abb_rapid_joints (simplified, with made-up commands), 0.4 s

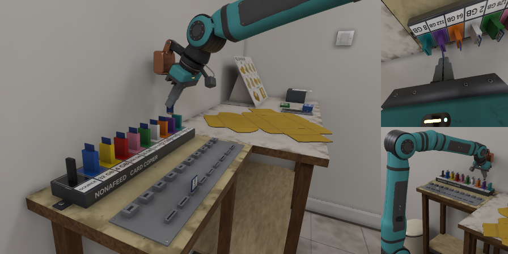R joints 12 3 104 7 44 -13, 774 -133 119, 49 -2 -87, 4 100 0, 1. Camera 415 482 258, 41 -87 -29, -90 -44 4
MoveAbsJ [12.0,2.9,103.9,6.8,43.9,-13.4], v10, fine, tool0;
g_MoveTo 0.8;

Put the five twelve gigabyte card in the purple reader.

MoveAbsJ [12.4,3.1,104.0,8.9,44.0,-17.3], v30, fine, tool0;
g_MoveTo 0.0;
